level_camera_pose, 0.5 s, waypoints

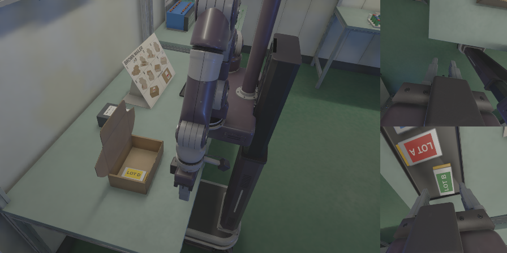R 138 818 1529, 0 100 -1, -94 0 35, 75. L 29 612 394, -1 100 -2, 28 2 96, 30. Base. Camera 1679, 4 68 74, 100 -6 0
R535705632500600499406500535075 L507653348499600498528502596030 B500500500

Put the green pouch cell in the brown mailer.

R534711633500600500406500534072
